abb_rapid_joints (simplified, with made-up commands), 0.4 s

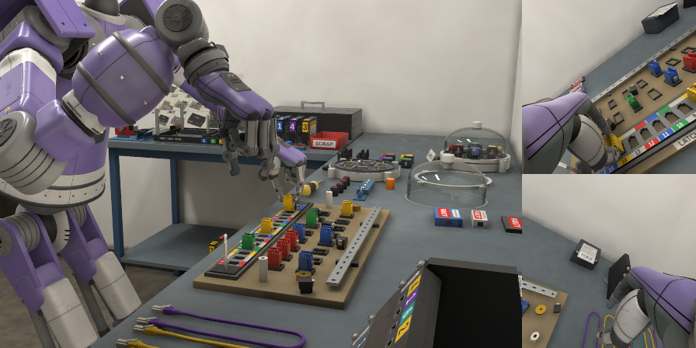R joints 57 46 -12 114 37 -102 36, 513 -321 219, 0 0 -100, 96 -26 0, 19, tips 14 23 124, 15 70 126, 7 44 74, -10 40 66. L joints 54 49 -58 129 16 -83 67, 435 142 60, 6 0 -100, -100 0 -6, 6, tips 15 -31 124, 17 -60 125, 7 -44 64, -10 -42 57. Torso joints 471. Base. Camera 797 -1075 384, -32 92 -21, 94 33 0
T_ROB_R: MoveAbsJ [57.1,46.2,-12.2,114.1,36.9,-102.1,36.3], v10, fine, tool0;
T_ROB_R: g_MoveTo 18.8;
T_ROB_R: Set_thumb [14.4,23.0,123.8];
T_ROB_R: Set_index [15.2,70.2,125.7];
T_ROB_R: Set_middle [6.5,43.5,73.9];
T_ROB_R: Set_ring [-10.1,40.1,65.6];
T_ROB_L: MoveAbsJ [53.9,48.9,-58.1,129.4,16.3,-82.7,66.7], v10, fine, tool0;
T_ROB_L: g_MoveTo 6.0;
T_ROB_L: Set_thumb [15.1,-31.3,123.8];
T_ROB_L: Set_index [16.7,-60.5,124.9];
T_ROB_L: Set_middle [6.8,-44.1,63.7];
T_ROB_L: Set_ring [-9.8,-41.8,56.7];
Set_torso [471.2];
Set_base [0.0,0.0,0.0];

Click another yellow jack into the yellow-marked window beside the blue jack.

T_ROB_R: g_MoveTo 19.0;
T_ROB_R: Set_thumb [14.6,22.9,123.8];
T_ROB_R: Set_index [15.1,70.0,124.9];
T_ROB_R: Set_middle [6.3,43.4,73.8];
T_ROB_R: Set_ring [-10.1,40.1,65.7];
T_ROB_L: MoveAbsJ [53.8,48.4,-57.5,128.9,17.2,-83.4,67.6], v10, fine, tool0;
T_ROB_L: g_MoveTo 0.0;
T_ROB_L: Set_thumb [20.3,-63.3,109.6];
T_ROB_L: Set_index [21.4,-30.0,109.7];
T_ROB_L: Set_middle [6.8,-45.3,62.6];
T_ROB_L: Set_ring [-9.8,-43.0,55.5];
Set_base [0.1,0.0,0.0];
